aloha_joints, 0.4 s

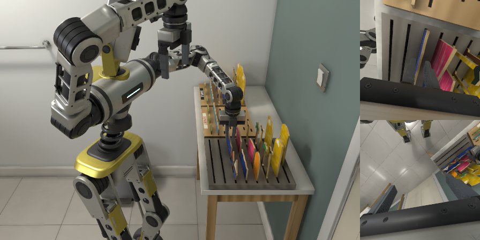R joints 155 11 -102 84 -27 100 -109, 279 1 558, 0 0 -100, 0 100 0, 110. L joints 41 80 -62 114 75 -75 -28, 343 374 97, 0 0 -100, 88 47 0, 19. Torso joints 459. Base. Camera 711 -759 927, -41 74 -54, 88 48 -1
[0.722, 1.396, -1.085, 1.983, 1.303, -1.304, -0.488, 0.17, 2.701, 0.198, -1.785, 1.463, -0.480, 1.750, -1.899, 1.00, 0.459, 0.000, 0.000, 0.000]

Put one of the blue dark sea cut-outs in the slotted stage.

[0.666, 1.342, -1.121, 1.918, 1.236, -1.229, -0.487, 0.17, 2.701, 0.198, -1.785, 1.463, -0.480, 1.749, -1.899, 1.00, 0.459, 0.000, 0.000, 0.000]
